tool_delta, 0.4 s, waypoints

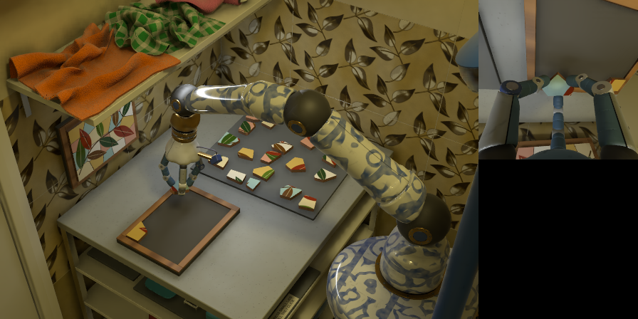R -157 1136 1238, -11 99 -7, -80 -13 -58, 32, tips 0 -24 146, 20 12 146, -21 12 146. Base. Camera 1206, -1 65 76, 100 1 0

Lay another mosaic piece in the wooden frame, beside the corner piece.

R519568514496499433485t500504498i493497498m506496497 B500500500
